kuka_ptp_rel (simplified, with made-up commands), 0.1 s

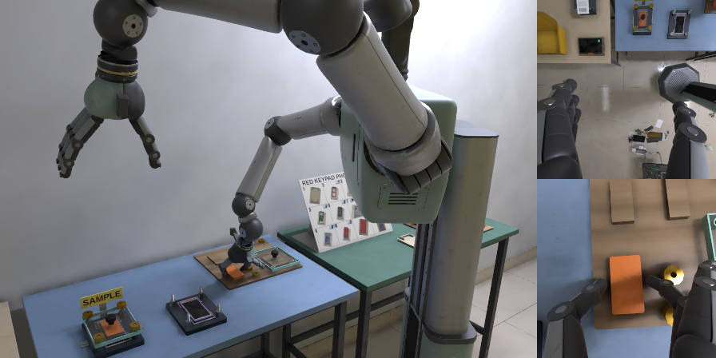R joints 68 53 -123 99 -48 -49 -78, 430 -434 811, 27 -43 -86, -84 -54 1, 53, tips 0 -36 145, 23 97 134, 0 35 146, -23 103 129. L joints 143 37 -124 86 -79 39 164, 591 257 1387, 20 -17 -97, -87 -49 -9, 126, tips 0 76 145, 23 -74 147, 0 -74 147, -23 -74 147. Torso joints 882. Base. Camera 337 1012 1588, -2 -96 -29, -100 1 1

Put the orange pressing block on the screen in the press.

R: PTP_REL {A1 0.01, A2 -0.05, A3 0.00, A4 -0.07, A5 0.01, A6 0.05, A7 -0.01}
